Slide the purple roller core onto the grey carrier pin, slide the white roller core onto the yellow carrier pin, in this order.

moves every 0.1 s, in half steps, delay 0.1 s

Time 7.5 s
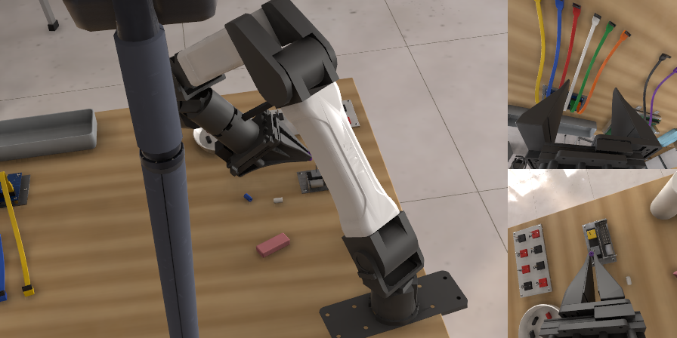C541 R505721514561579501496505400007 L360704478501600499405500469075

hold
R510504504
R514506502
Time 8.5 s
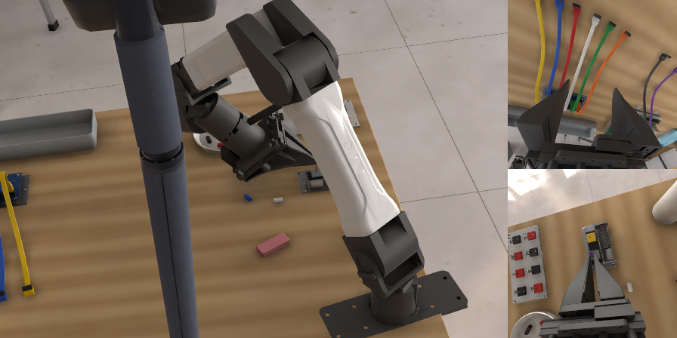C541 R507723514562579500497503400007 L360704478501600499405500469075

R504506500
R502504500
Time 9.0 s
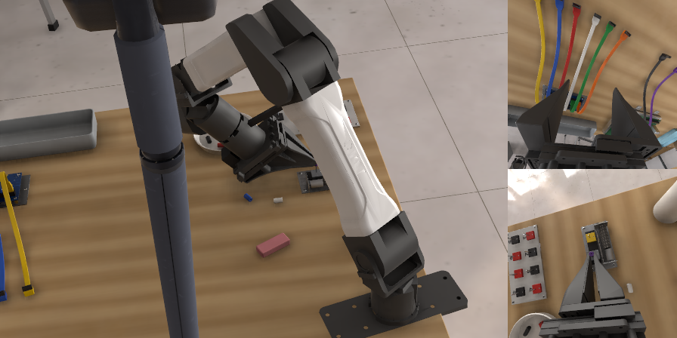C541 R507723514561579500497503400007 L360704478501600499405500469075

R500512498
R500514498
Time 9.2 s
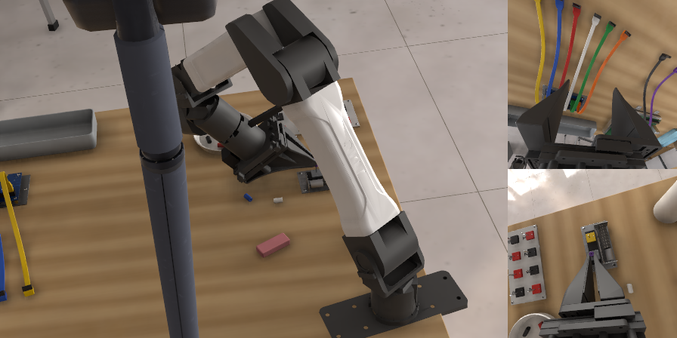C541 R507724514561579501497503400007 L360704478501600499405500469075

R500512498
hold
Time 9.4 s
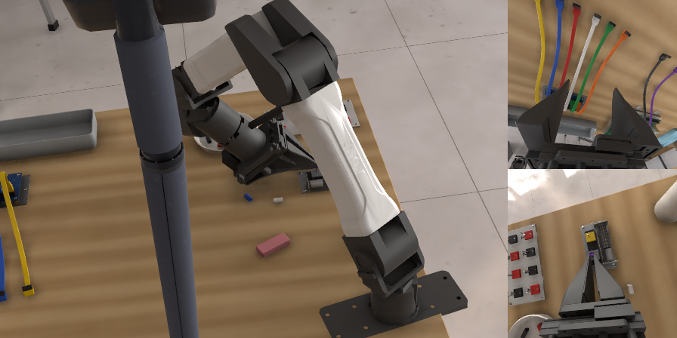C541 R507725514561579501497503400007 L360704478501600499405500469075

hold
hold
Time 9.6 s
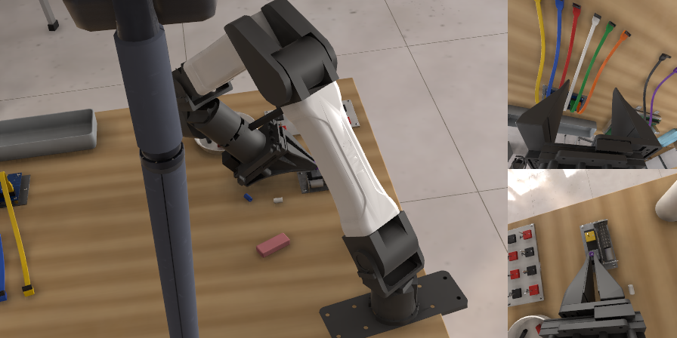C541 R507725514561579501497503400007 L360704478501600499405500469075

R498508498
R498512496
R500516498
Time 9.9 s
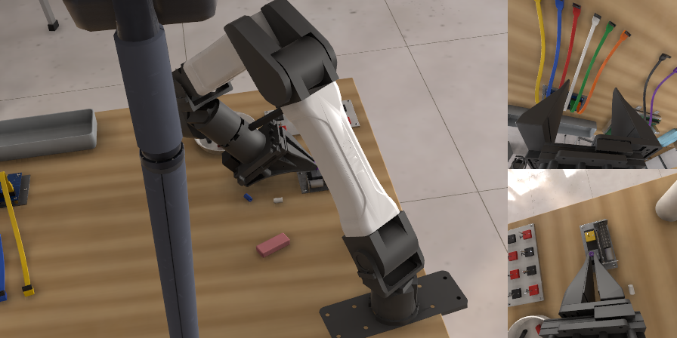C541 R507726514561579501497503400007 L360704478501600499405500469075

R500518498
R500514498
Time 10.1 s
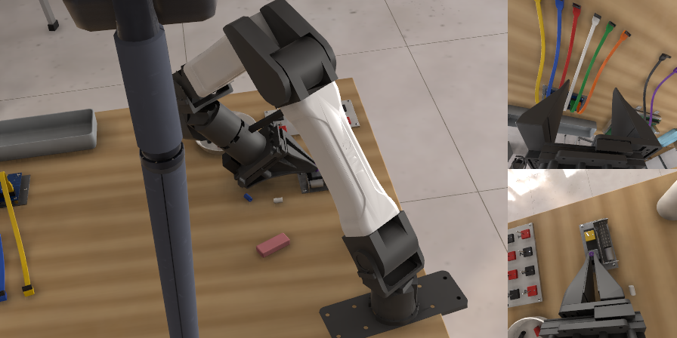C541 R507727514561579501497503400007 L360704478501600499405500469075

R500510498
hold
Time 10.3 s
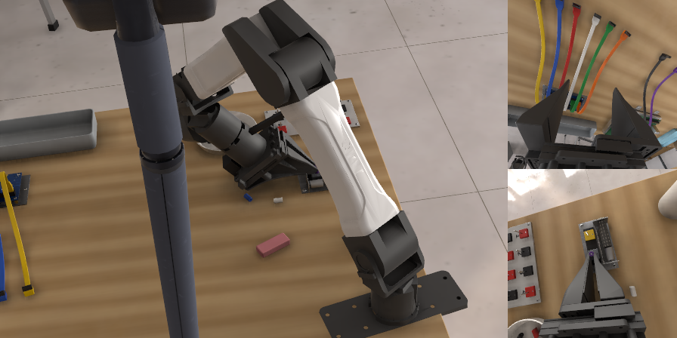C541 R507727514562579501497503400007 L360704478501600499405500469075

hold
R500504500500500500506
R502500500
R500494500
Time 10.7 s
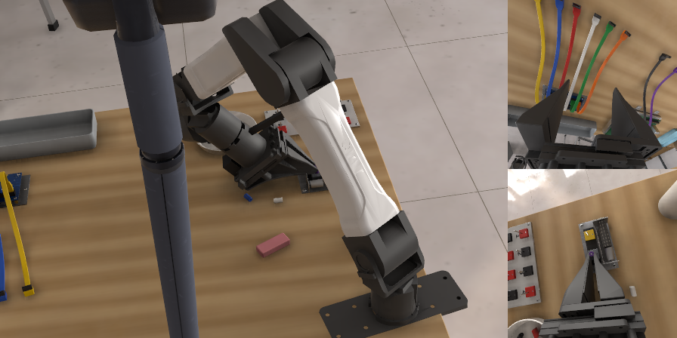C541 R507727514562579501497503400012 L360704478501600499405500469075

R500488500
R500474500
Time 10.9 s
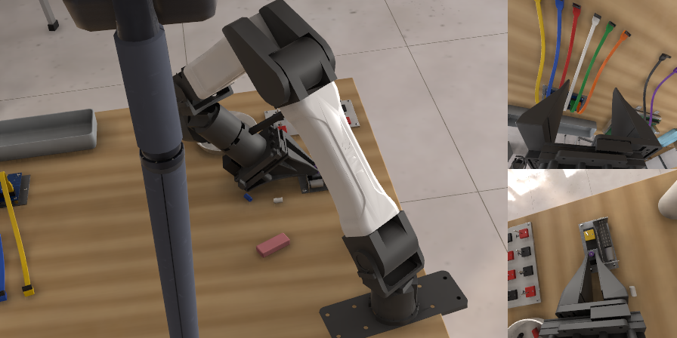C541 R507727514562579500497503400013 L360704478501600499405500469075

R498462500500500502500
R496460498496506514500
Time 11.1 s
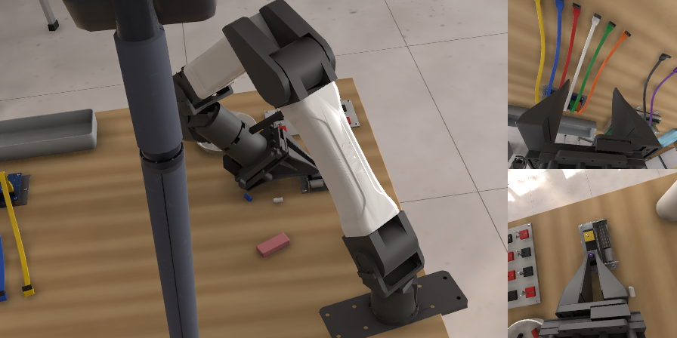C541 R507726513562578500497502400013 L360704478501600499405500469075

R490464494487510526504
R484472488479516547500
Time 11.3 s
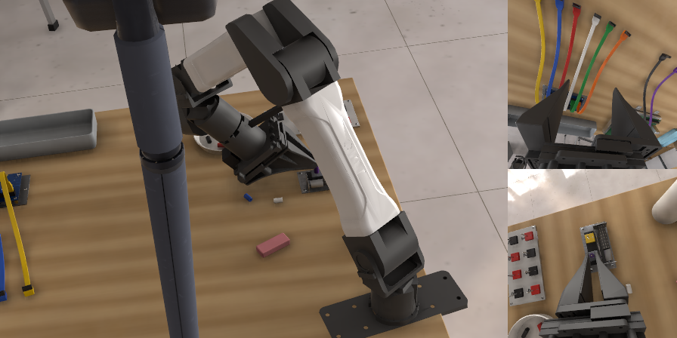C541 R507723513561580499496502400013 L360704478501600499405500469075

R476476483472520563504
R471482479474520577500
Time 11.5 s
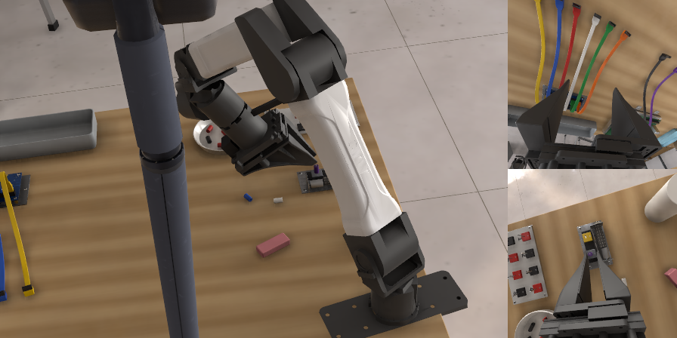C541 R506720512551585492492495400017 L360704478501600499405500469075

R465486479480518581503
R465490477488514586500
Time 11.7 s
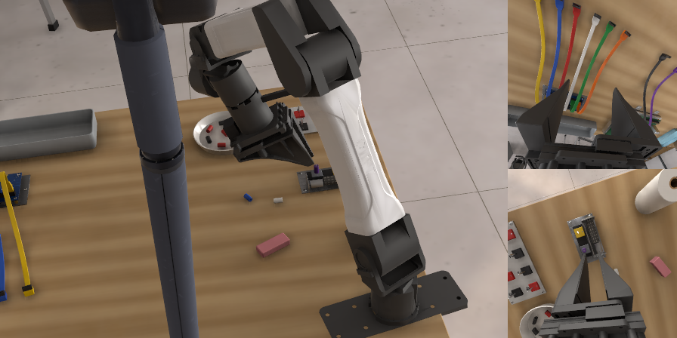C541 R504719510531593481487484402020 L360704478501600499405500469075

R467494475494510586500
R469500473502508588500
